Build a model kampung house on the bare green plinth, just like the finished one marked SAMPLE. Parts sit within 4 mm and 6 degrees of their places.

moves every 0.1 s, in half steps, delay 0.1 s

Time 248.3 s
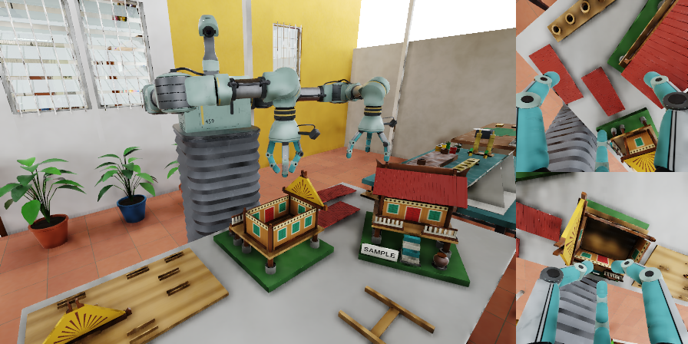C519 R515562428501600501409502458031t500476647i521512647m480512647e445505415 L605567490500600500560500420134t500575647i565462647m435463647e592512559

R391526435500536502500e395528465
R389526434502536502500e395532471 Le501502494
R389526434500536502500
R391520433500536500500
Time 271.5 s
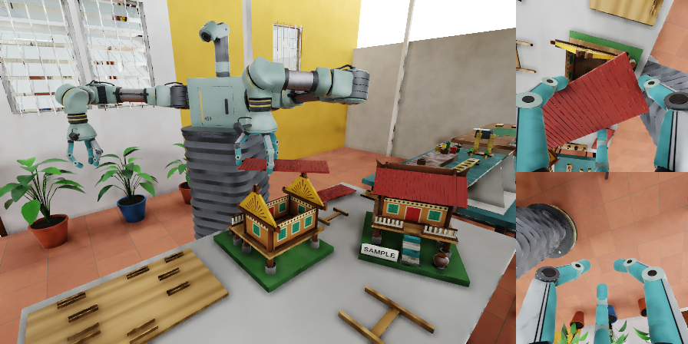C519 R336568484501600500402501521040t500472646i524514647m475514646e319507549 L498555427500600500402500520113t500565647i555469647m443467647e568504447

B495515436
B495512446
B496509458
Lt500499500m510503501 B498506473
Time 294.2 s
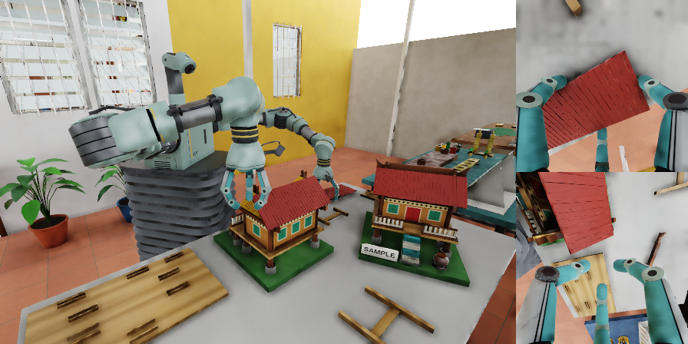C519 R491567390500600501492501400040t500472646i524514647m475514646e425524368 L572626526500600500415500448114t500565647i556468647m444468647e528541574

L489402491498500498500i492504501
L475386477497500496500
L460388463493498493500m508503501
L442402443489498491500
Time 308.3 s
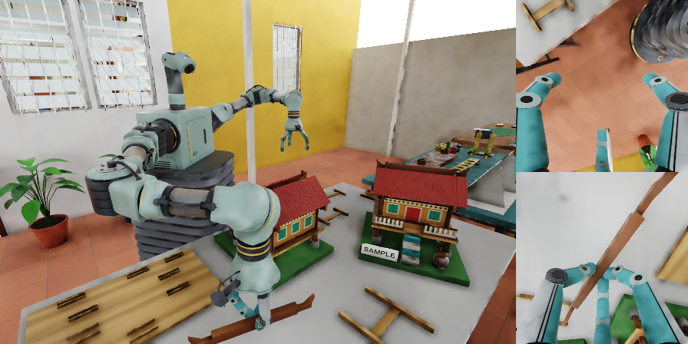C519 R496607348501600499461501592009t500482647i506507644m492506644e427547367 L543579572500600500420501440129t500573646i563464646m437464647e496516625

R522424599502492500500
R520424599500492500500i497487495m502490497
R520424599500490500500
R520424599502490500500
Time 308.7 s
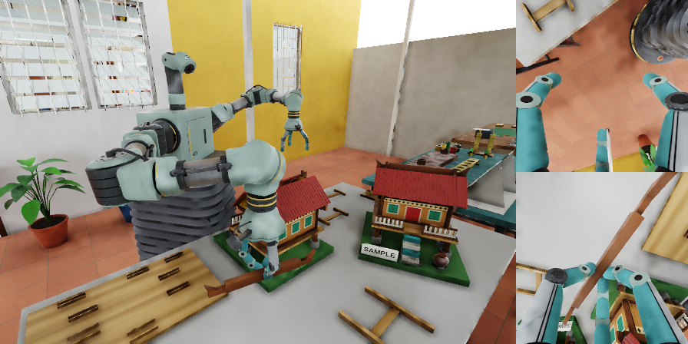C519 R500593366501600499457501590009t500482647i506506644m492506644e429542367 L544579572500600500420501440129t500573646i563464646m437464647e496516625

R520424599502490500500t500516492i498487495m501490497
R520424599502492500500
R520424599500492502500
R520424599500492502500i498488496m500490497
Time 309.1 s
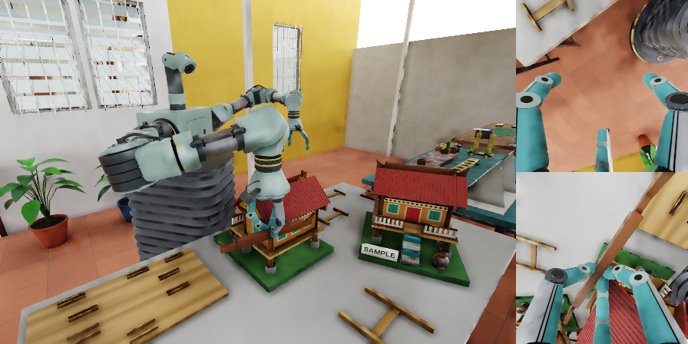C519 R504580384501600500451501587009t500481647i507506644m492506644e435536369 L544579572500600500420501440129t500573646i563464646m437464647e496516625

R520426599500490500500
R518426599502490500500
R519426597502490500500
R521424597500492500500
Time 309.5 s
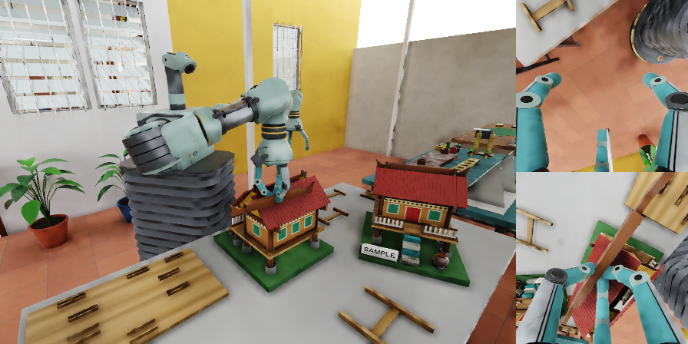C519 R508566403500600500446501584009t500481647i506506645m492506644e445529374 L544579573500600500420501440129t500573646i563464646m437464647e496516625

R521426597500492500500
R517434591500492500500
R515450578502492500500
R511478560t500517491m499490498
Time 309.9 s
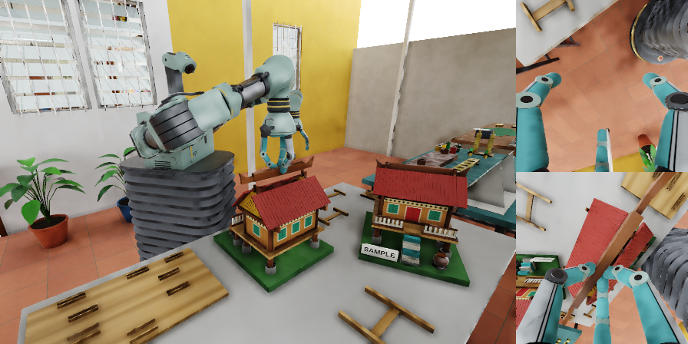C519 R512554420500600499442501581009t500481647i506506645m492506644e456519382 L544579573500600500420501440129t500573646i563464646m437464647e496516625

R507508541
R503528523500498500500
R499532508
R498522502
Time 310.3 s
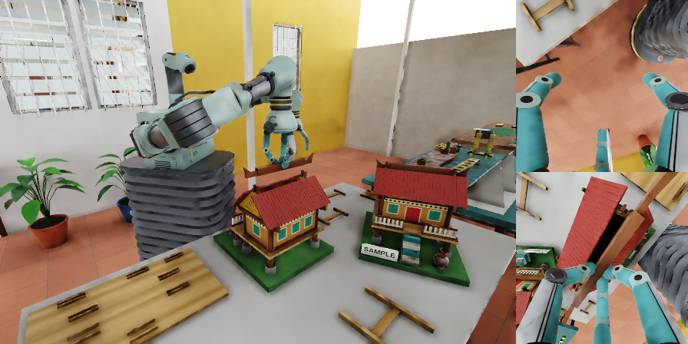C519 R514555427500600500440500580009t500481647i506506645m492506644e462519386 L544579573500600500420501440129t500573646i563464646m437464647e496516625

R496512500
R498504500
hold
hold
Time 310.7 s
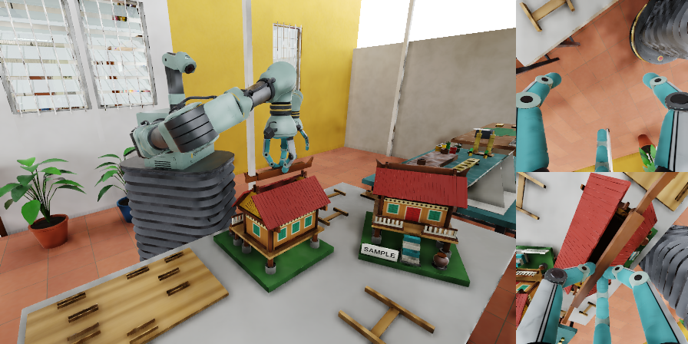C519 R514558428500600500440500580009t500481647i506506645m492506644e462521386 L544579573500600500420501440129t500573646i563464646m437464647e496516625

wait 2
R496498500
R496500498498498496500
R495506495495496491500
R495512495493496489500
R495520495495498493500
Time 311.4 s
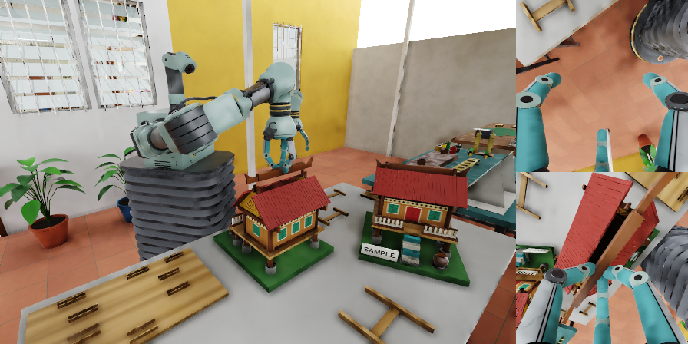C519 R514559427502600498439503579009t500481647i506506645m492506644e462522385 L544579573500600500420500440129t500573646i563464646m437464647e496516625

R496526498
R498530500
R498526500
R498518500
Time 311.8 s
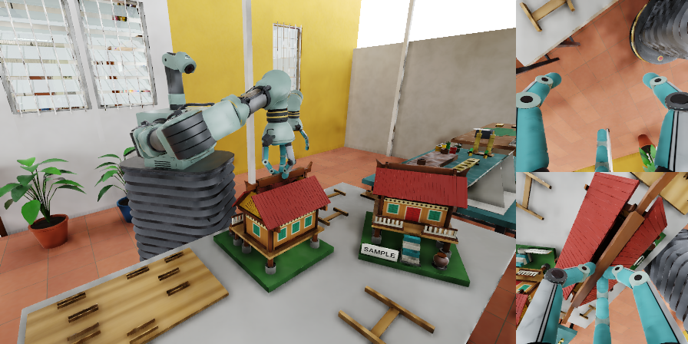C519 R514563427505600496438506578009t500481647i506506645m492506644e461525384 L544579573500600500420501440129t500573646i563464646m437464647e496516625

R496508500
R496502500
hold
hold
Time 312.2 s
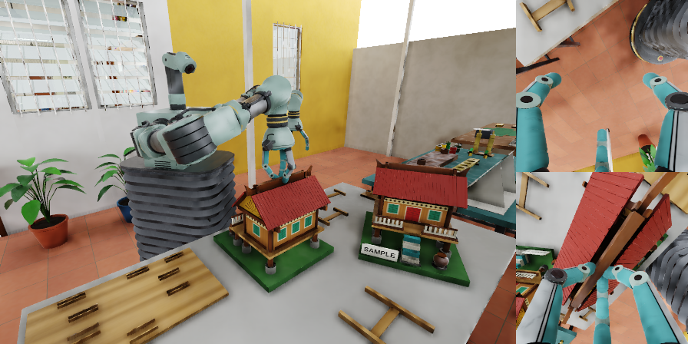C519 R514566427505600496438506579009t500481647i506506645m492506644e461527383 L544579573500600500420501440129t500573646i563464646m437464647e496516625

hold
Rt500514494i497495497m500493498
R498498500t500505498i500497499m500497499
Rt500499500i501500500m499500500
R498496500t500498500i502501500m498501500
R496484500t500497499i503501500m497501500
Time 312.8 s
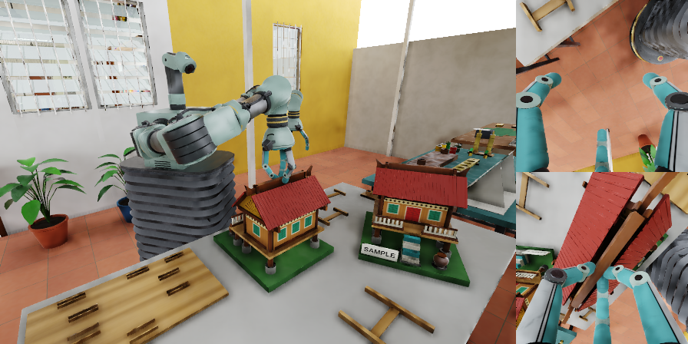C519 R514566427505600496438506579010t500480647i507507645m492506644e461527383 L544579573500600500420501440129t500573646i563464646m437464647e496516625

R496472502t500496499i504502500m496502500
R494452501t500494499i512505501m490505501
R492442503t500497500m491504502
R479444506t500490500i515507501m486507502
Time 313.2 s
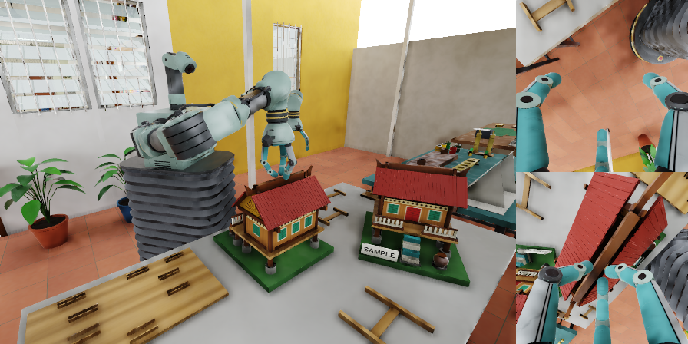C519 R514562427505600496438506579021t500475646i512509645m487509644e461524384 L544579573500600500420501440129t500573646i563464646m437464647e496516625

R463458510t500484501i518509502m482510502
R438474515t500485500i517509501m483510501
R421482521t500492500
R419488521
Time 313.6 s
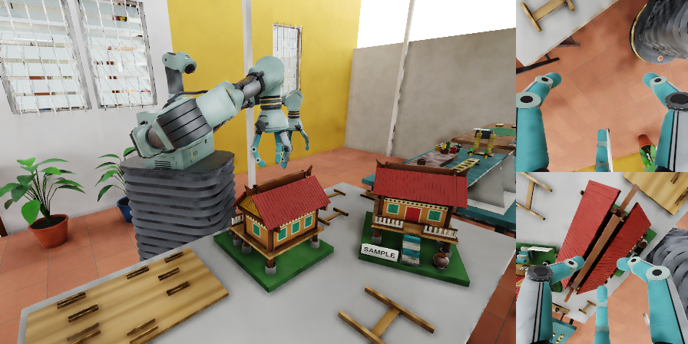C519 R508554429505600496438506578060t500460647i531518647m468519647e458519384 L544579573500600500420500440129t500573646i563464646m437464647e496516625

R427492520m498501500
R446494514
R463496510
R477496505
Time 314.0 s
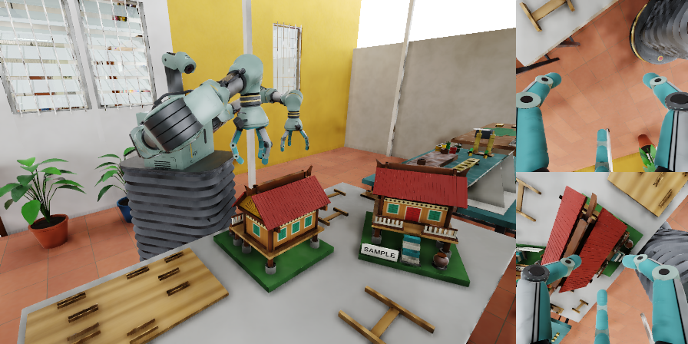C519 R495552432506600496438507579069t500457647i537522647m463521647e454519381 L543579573500600500420501440129t500573646i563464646m437464647e496516625

R486496502
hold
hold
hold
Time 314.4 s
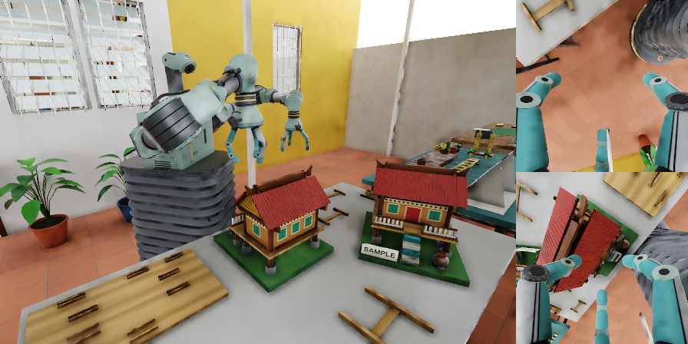C519 R492552433505600496438506579069t500457647i537522647m463521647e454519380 L544579573500600500420501440129t500573646i563464646m437464647e496516625

hold
hold
R496500500
R496500498
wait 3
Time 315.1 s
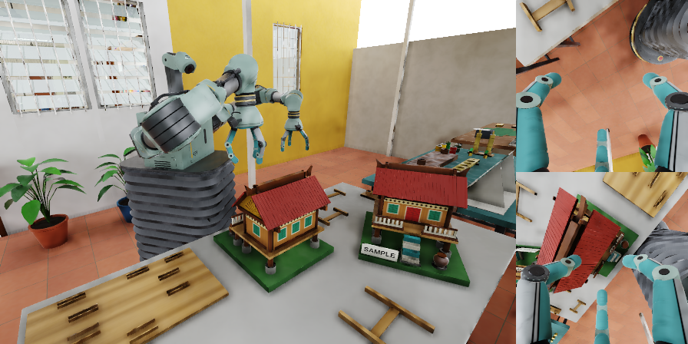C519 R492552433505600496438506579069t500457647i537522647m463521647e454519380 L544579573500600500420501440129t500573646i563464646m437464647e496516625

hold
hold
hold
hold
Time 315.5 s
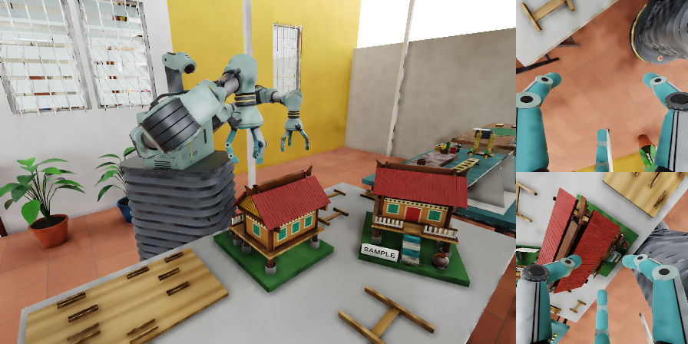C519 R492552433505600496438506579069t500457647i537522647m463521647e453519380 L544579573500600500420501440129t500573646i563464646m437464647e496516625

hold
hold
hold
hold
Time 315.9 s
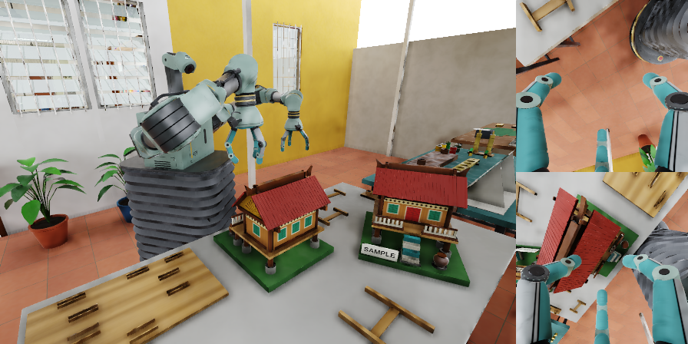C519 R492552433505600496438506579069t500457647i537522647m463521647e453519380 L544579573500600500420501440129t500573646i563464646m437464647e496516625

done
